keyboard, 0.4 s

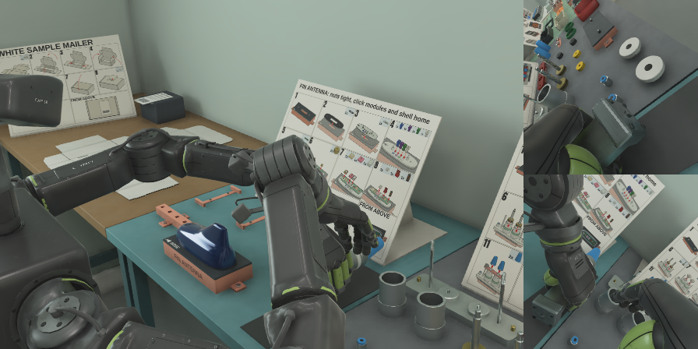R 71 489 792, 0 100 1, 68 -1 73, 96, tips 15 -12 123, 21 106 124, 4 106 125, -13 107 122, -28 104 102. L 62 620 896, 2 100 10, -63 -6 78, 0, tips 15 -41 121, 19 -54 122, 4 -52 121, -12 -53 119, -27 -60 108. Base. Camera 641, -2 40 92, 100 6 0

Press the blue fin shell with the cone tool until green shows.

L> d1 f2 w1 thumb 0 10 5 index 1 -6 2 little -1 -4 1
